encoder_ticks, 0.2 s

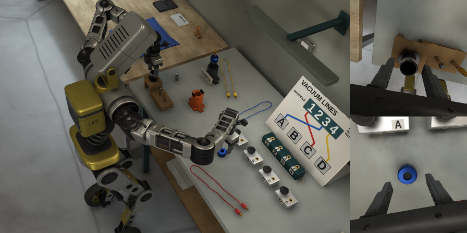R joints 108 61 -121 100 -84 74 -153, 440 -333 64, -1 0 -100, 13 -99 0, 62. L joints 114 53 -111 124 -80 81 -113, 357 194 131, 0 0 -100, 0 -100 0, 52. Torso joints 408. Base. Camera -363 -1154 1530, 36 55 -75, 86 -50 4
3278,2746,668,3181,1095,2890,311,62,3342,2654,782,3461,1143,2967,767,52,408,0,0,2048

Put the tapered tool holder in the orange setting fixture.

3279,2746,669,3181,1095,2891,311,62,3329,2649,753,3464,1116,2936,773,52,408,0,0,2048
